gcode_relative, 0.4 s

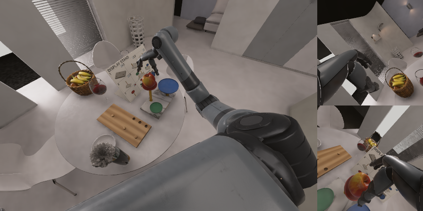R 618 -188 1049, 0 0 -100, 71 71 0, 96, tips 17 -13 122, 29 106 123, 6 107 125, -18 107 121. L 613 362 1238, 61 -9 -79, -77 19 -61, 60, tips 17 -9 124, 27 -85 125, 6 -85 125, -16 -85 121. Base. Head -24 55. Camera 116 -29 1449, 52 -23 -82, -41 -91 0

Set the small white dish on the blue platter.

T1 G91 G1 X-10.7 Y18.3 Z1.7 A0.3 B0.1 C0.5 S96.0
T1 M100 (thumb) 0.2 3.6 1.0
T1 M100 (index) 0.0 -1.9 0.7
T1 M100 (middle) 0.0 -2.3 0.1
T1 M100 (ring) 0.5 -3.4 -0.1
T2 G91 G1 X0.0 Y0.0 Z0.0 A0.0 B0.0 C0.0 S60.2
